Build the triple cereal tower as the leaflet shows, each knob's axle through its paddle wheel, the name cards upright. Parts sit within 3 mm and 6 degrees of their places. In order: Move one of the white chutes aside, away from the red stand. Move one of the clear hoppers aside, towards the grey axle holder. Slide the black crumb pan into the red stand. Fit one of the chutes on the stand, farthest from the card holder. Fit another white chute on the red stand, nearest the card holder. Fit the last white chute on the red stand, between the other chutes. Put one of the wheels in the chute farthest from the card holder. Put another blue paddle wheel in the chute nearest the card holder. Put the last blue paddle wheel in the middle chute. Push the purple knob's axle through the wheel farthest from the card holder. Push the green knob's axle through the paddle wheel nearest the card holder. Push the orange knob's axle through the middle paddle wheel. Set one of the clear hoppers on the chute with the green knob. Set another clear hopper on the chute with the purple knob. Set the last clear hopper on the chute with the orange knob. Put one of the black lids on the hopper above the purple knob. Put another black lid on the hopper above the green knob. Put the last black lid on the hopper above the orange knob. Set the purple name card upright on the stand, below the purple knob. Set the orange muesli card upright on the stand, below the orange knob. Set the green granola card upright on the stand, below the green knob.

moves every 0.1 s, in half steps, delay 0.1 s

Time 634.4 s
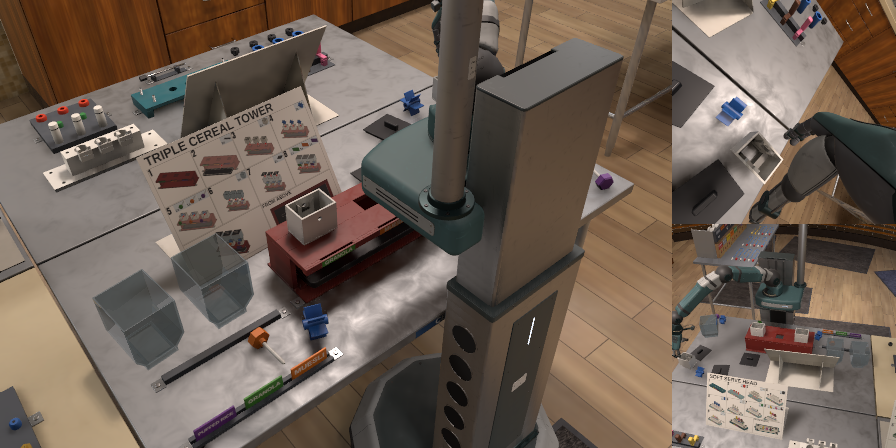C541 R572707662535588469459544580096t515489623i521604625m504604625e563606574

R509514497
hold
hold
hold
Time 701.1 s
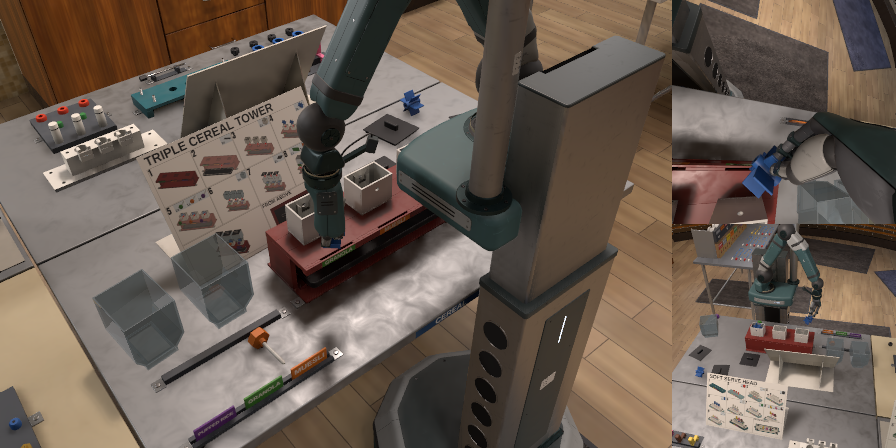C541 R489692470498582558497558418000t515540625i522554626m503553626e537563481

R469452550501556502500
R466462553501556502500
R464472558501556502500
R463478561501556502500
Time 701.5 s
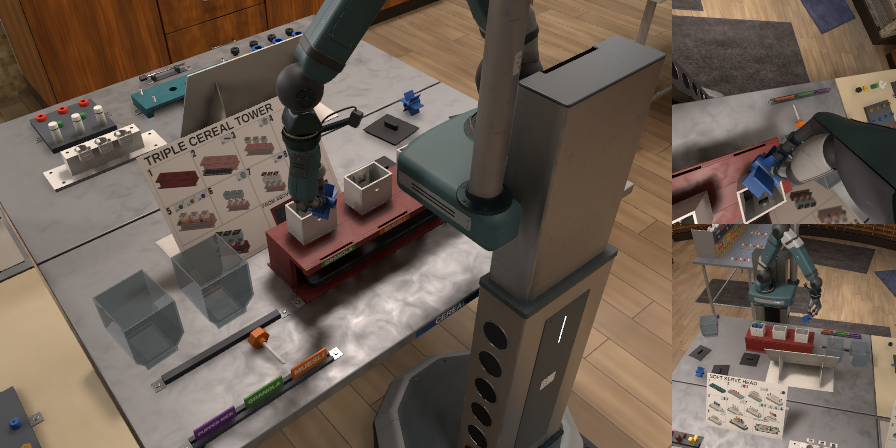C541 R483682481520582553465557425000t515540625i522554626m503553626e541560488

R464484558501554502500
R468496552501546502500
R473508542501536502500
R484530527503524501500
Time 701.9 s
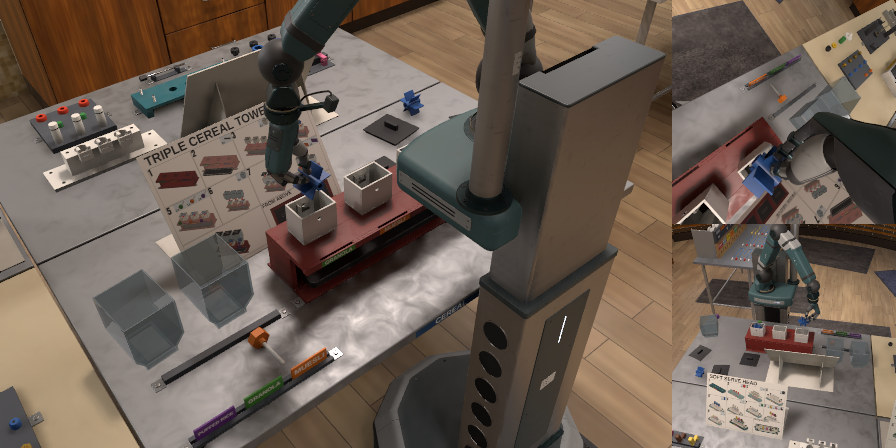C541 R476680493537583542441556442000t515540625i522554626m503553626e539560494

R492546512503514501500
R498554501
R500550496
R502532495
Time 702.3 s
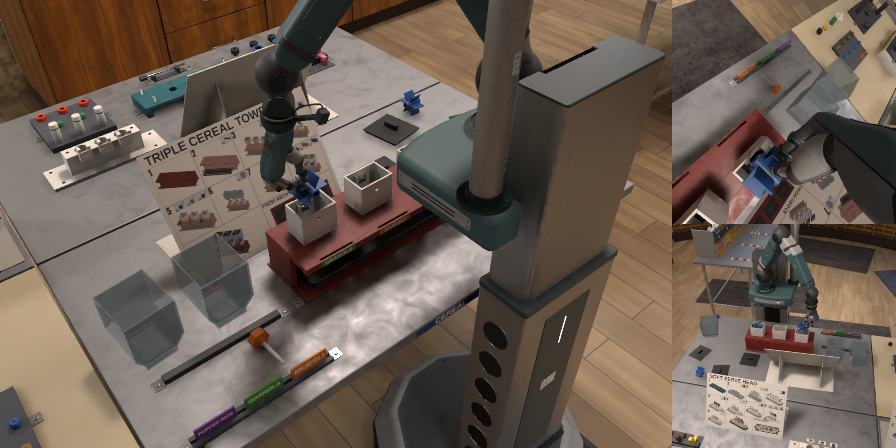C541 R474689496541583538436556447000t515540625i522554626m503553626e532563495

hold
R502502495
hold
hold
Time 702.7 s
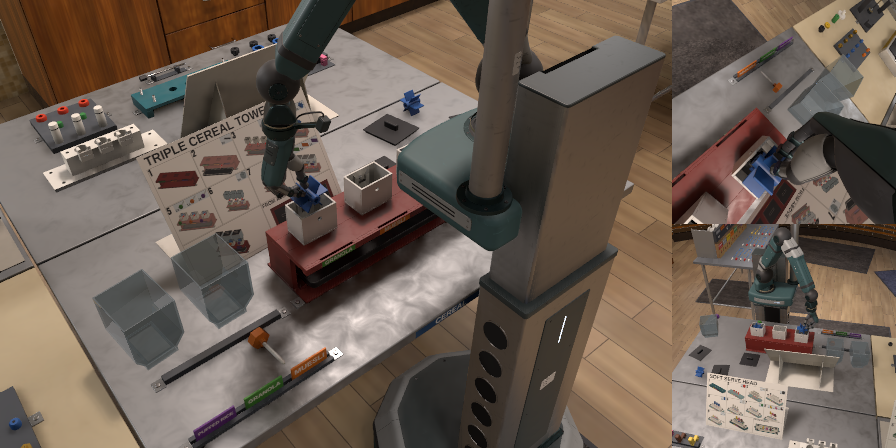C541 R474691496540583538436555447000t515540625i522554626m503553626e530565495

hold
R500502496502500495500
R499504496502502489500
R495504498503502486500
R496506500503500486500
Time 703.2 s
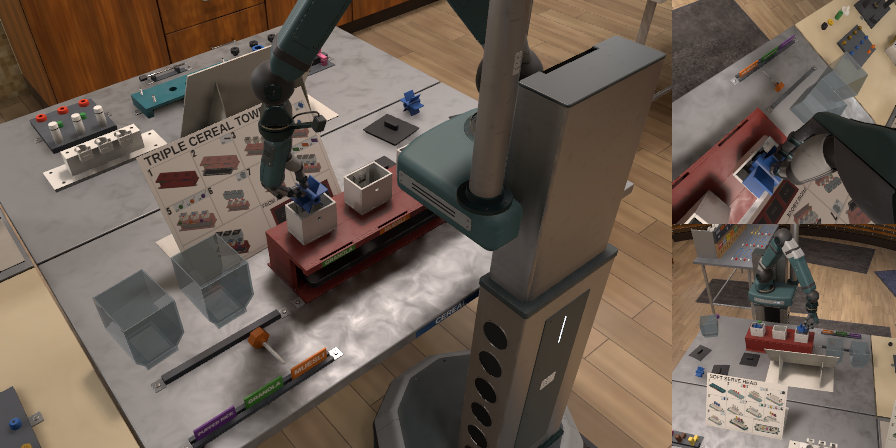C541 R474692496545581538438559448000t515540625i522554626m503553626e528566495

R500512500
R502518499503500497500
R502518499
R502518499
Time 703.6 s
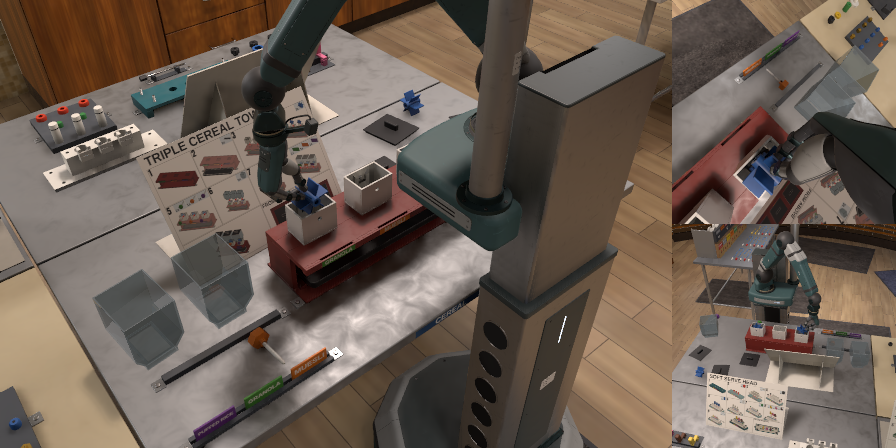C541 R474694496549578538441562448000t515540625i522554626m503553626e524568495

R502516499
R502514499
hold
R502504499
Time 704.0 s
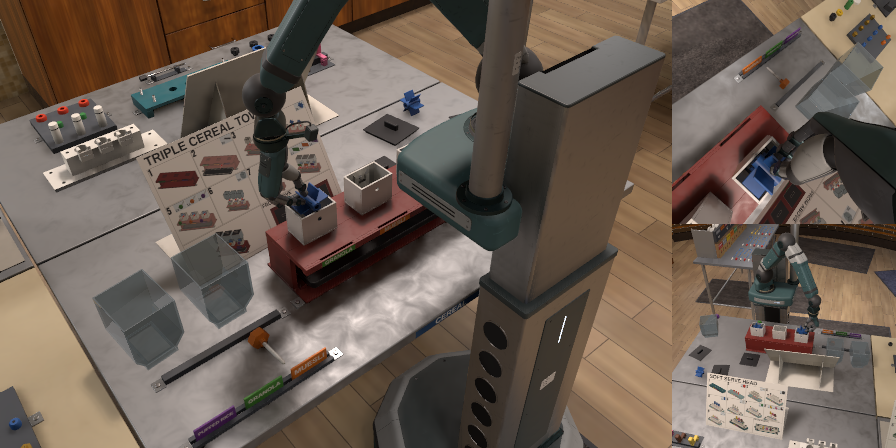C541 R474697496549578538441562448000t515540625i522554626m503553626e522570494

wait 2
R502508499
R502512499
R502516499
R502514499
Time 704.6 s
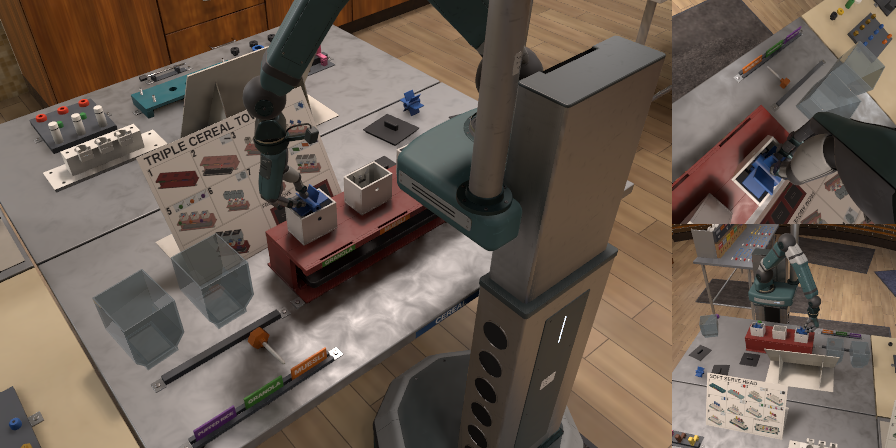C541 R474698496549578538441562448000t515540625i522554626m503553626e521570494

hold
hold
hold
hold
R502502499t500507498i499495498m501497499
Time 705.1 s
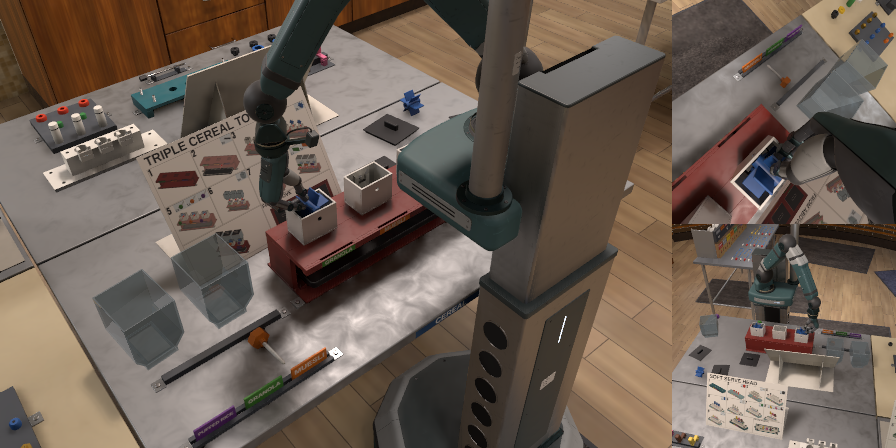C541 R474700496549578538441562448000t515540625i522554626m503553626e520571494

Rt500502499i500498499m500499499
Rt500499500i500501500m500501500
Rt500497500i500503500m500503500
Rt500496500i500505500m500505500
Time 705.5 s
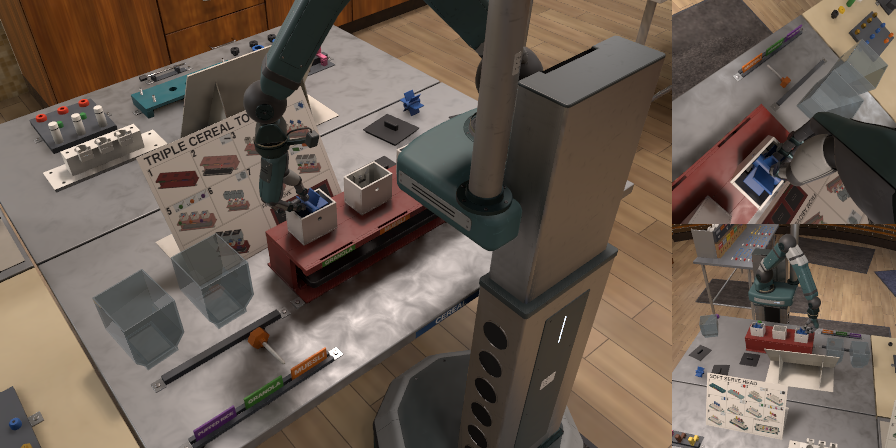C541 R474700496549578538441562448002t515538625i522555626m504554626e520571494

Rt500494500i500507500m500508500
Rt500496500i500504500m500508500
Rt500499500m500508501
R501502497m500508501
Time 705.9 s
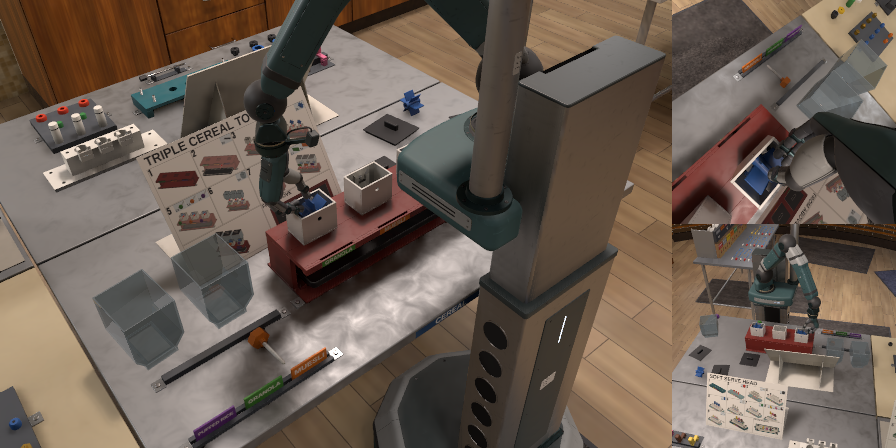C541 R474699496549579538441562448012t515533625i522561626m504558624e520571494

R499492496
R498480494502498499500
R496466495m500501501
R498456494m500497501
